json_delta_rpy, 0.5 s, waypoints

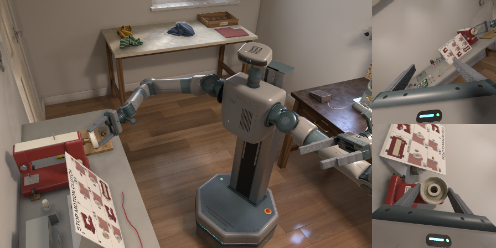R 762 -386 208, 97 25 -6, 10 -14 99, 90. L 488 508 513, 81 -55 -22, -59 -70 -40, 128. Base. Camera 1283 722 1149, -58 -56 -59, -71 71 3

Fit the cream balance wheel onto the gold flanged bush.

{"right": {"position": {"x": 4.5, "y": -1.7, "z": -2.5}, "rotation": {"roll": -2.9, "pitch": -7.8, "yaw": 0.2}, "grip": 0.62}, "left": {"position": {"x": -0.3, "y": 0.1, "z": 0.0}, "rotation": {"roll": 0.0, "pitch": -0.1, "yaw": 0.0}}, "base": {"forward": -0.1, "left": 0.0, "turn_left": 0.0}}
